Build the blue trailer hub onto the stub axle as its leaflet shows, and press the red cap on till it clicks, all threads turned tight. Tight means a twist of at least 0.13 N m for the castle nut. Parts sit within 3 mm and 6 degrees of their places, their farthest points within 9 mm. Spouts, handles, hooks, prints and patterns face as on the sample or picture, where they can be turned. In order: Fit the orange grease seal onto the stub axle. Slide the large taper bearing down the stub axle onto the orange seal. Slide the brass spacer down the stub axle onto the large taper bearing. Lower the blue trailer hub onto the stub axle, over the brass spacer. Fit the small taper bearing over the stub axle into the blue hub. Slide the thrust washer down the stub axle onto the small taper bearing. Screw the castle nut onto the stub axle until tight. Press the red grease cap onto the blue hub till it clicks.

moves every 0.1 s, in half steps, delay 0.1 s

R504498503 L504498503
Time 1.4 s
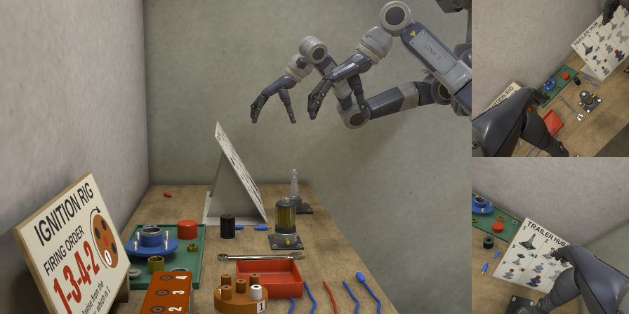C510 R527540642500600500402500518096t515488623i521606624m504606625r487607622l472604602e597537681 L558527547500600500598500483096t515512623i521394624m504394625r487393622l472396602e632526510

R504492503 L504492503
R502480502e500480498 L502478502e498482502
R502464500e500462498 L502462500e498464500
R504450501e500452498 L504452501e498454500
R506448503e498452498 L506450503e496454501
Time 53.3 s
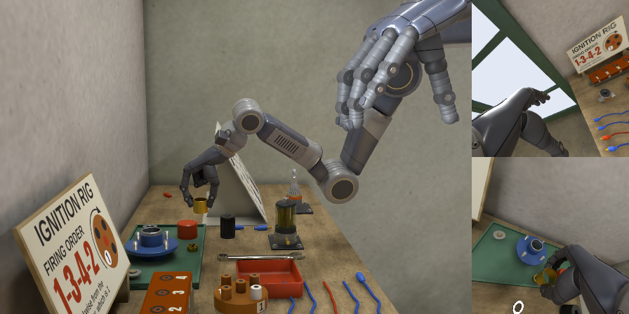C510 R479579553499600500406499534029t515523624i524566626m506567625r490543556l478542551e564572570 L540513385500600500598500520096t515512623i521394624m504394625r487393622l472396602e623512377

R574478584499514499500
R571480587500514500500
R568482587501514499500
R567482588501514499500e531508506
R567482588501514499500e528506506
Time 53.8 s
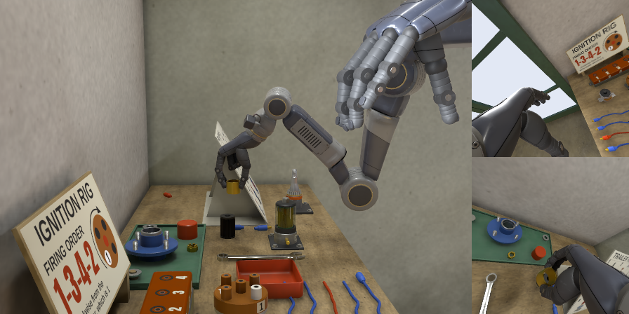C510 R500573578499600500412499548029t515523624i524566626m506567625r490543556l478542551e579577570 L540513385500600500598500520096t515512623i521394624m504394625r487393622l472396602e623512377

R566484590500514497500e524504504
R563486593499514499500t502517496i498490497e518502504
R561488594500516500500e514502509
R560490595500516500500
R556490597501514499500
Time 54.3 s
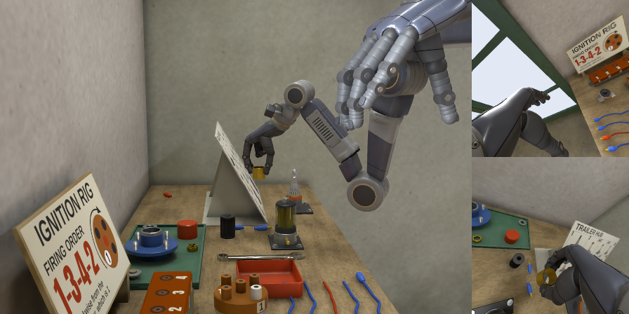C510 R517569603500600500420500560029t516522624i524566626m506566625r490543556l478542551e584578572 L540513385500600500598500520096t515512623i521394624m504394625r487393622l472396602e623512377

R554492598501514499500
R554494598500514500500
R551494598500514500500
R551496598500516500500
R551496598500516500500
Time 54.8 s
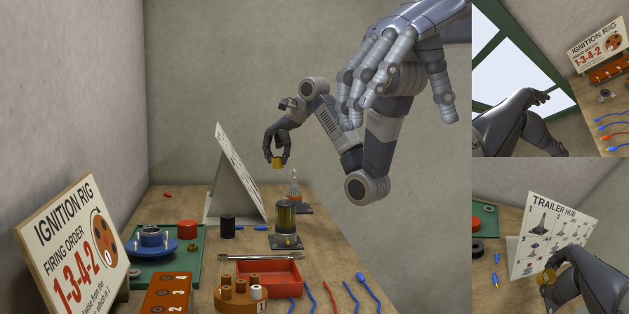C510 R531567629500600499429500570029t516522624i524566626m506566625r490543556l478542551e583575579 L540513385500600500598500520096t515512623i521394624m504394625r487393622l472396602e623512377

R551498598503514500500
R550502597503514500500
R543514584500516500500
R535524564500516500500e513494513
R521526538501512499500
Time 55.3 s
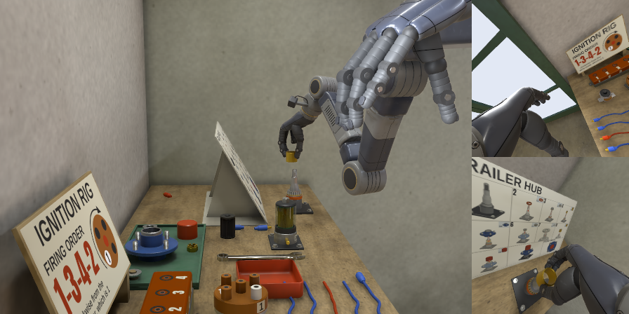C510 R543568652500600499438500579029t516522624i524566626m506566625r490543556l478542551e584572587 L540513385500600500598500520096t515512623i521394624m504394625r487393622l472396602e623512377

R510524516503508500500
R503514503501506501500
hold
R501498499500500500500
hold
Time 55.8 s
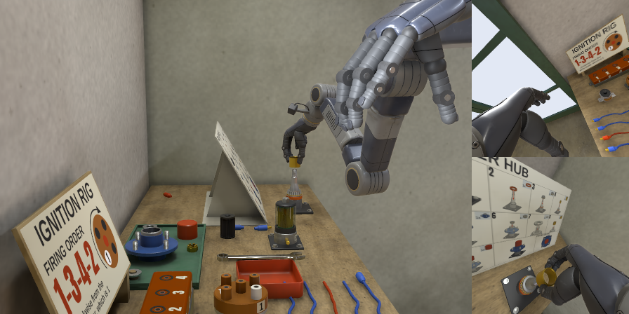C510 R546573657500600500444500583029t516522624i524566626m506566625r490543556l478542551e585573585 L540513385500600500598500520096t515512623i521394624m504394625r487393622l472396602e623512377

Rm500493498
hold
R503506500
R503518500
R503534500
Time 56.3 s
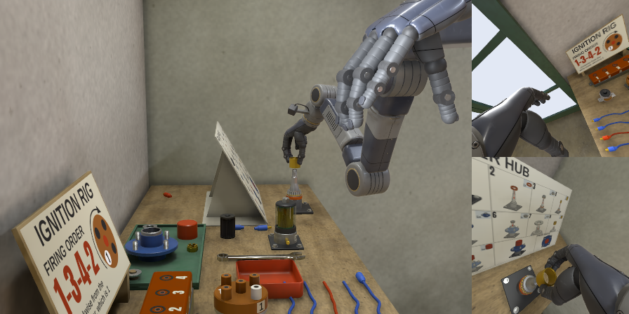C510 R546575657500600500444500583029t516522624i524566626m506567626r490543556l478542551e586574584 L540513385500600500598500520096t515512623i521394624m504394625r487393622l472396602e623512377

R501544501
R500548500
R501550501
R501546501
R501538501
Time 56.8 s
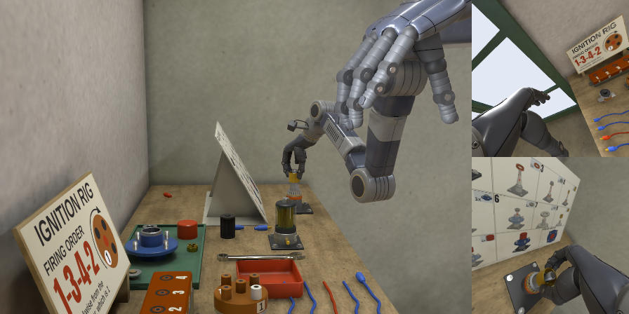C510 R546588658500600500444500583029t516522624i524566626m506567626r490543556l478542551e588576577 L540513385500600500598500520096t515512623i521394624m504394625r487393622l472396602e623512377

R501526501
R503518500
R503508500
Rt500518496
hold
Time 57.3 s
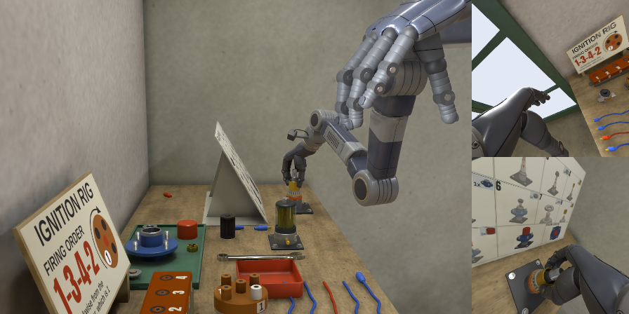C510 R546592658500600500444500583029t516522624i524566626m506567626r490543556l478542551e588577575 L540513385500600500598500520096t515512623i521394624m504394625r487393622l472396602e623512377

hold
R500498500t501509499i499495499m500496499
R500496500t501500500i500500501m500499500
Rt501499500i500502500m500501500
R503494500t500498500i500503500m500503500
